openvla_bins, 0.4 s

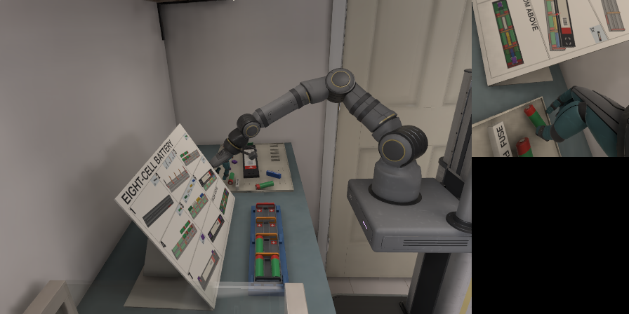R -60 75 1052, -2 80 60, -95 18 -27, 16, tips 12 19 105, 13 59 106, 6 37 62. Base. Camera 1389, -6 -91 -41

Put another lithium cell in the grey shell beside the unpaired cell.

129 138 132 129 127 127 52 128 128 128 128 128 128 128 128 128 128 128 128
